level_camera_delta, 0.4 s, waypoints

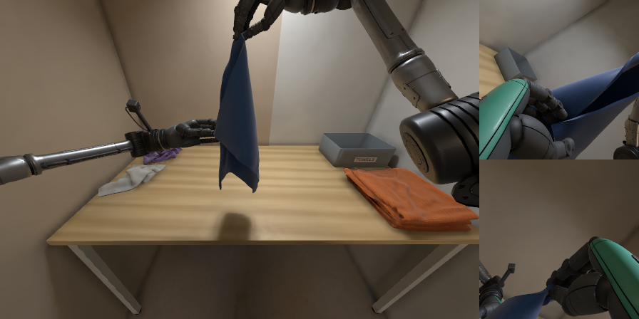R 2 -51 431, -64 76 7, -76 -65 8, 0, tips 16 43 123, 22 51 126, 5 47 125, -13 47 122, -28 49 109. L -74 150 407, 85 -16 -50, -51 1 -86, 26, tips 15 -26 125, 21 -68 126, 4 -68 126, -13 -68 121, -28 -70 109. Base. Head 0 24. Camera 523, 0 52 86, 100 0 0

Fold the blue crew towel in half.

R500500500500500500500t506538476i495473486m500489493l500501500 L508505496t500500500i500500500m500500500r500500500l500500500 B500500500
